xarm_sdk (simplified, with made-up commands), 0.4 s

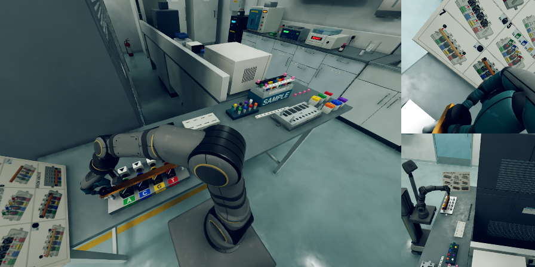R 333 347 104, 1 1 -100, 7 100 1, 11, tips 13 23 104, 14 57 104, 5 37 55. Base. Camera 12 122 585, 62 -31 -72, -45 -89 0
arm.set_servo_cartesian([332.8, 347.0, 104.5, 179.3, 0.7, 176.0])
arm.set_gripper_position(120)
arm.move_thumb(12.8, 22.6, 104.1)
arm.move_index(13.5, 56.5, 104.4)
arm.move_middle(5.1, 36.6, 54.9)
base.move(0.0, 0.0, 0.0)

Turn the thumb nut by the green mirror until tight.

arm.set_servo_cartesian([331.7, 347.6, 103.9, 179.5, -0.1, 135.2])
arm.set_gripper_position(0)
arm.move_thumb(15.7, 48.1, 94.1)
arm.move_index(16.6, 33.6, 95.3)
arm.move_middle(5.1, 37.6, 53.2)
